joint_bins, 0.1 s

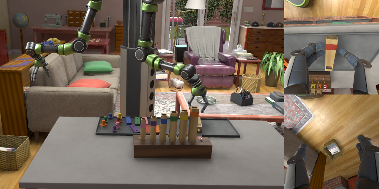R joints 55 13 78 -35 -112 -62, 274 -599 114, 0 0 -100, 100 0 0, 126, tips 0 -75 146, 12 74 147, -12 74 147. L joints 82 -15 101 -20 -49 -134, 125 579 76, 15 7 -99, -44 90 0, 39, tips 0 29 145, 12 -28 146, -12 -27 146. Torso joints 786. Base. Camera 1790 1198 722, -81 -49 -31, -53 85 3

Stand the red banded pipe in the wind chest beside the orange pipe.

128 128 128 128 128 128 255 128 128 128 128 128 128 128 128 128 127 129 123 126 132 131 88 128 130 128 128 127 128 128 125 128 128 128 128 128
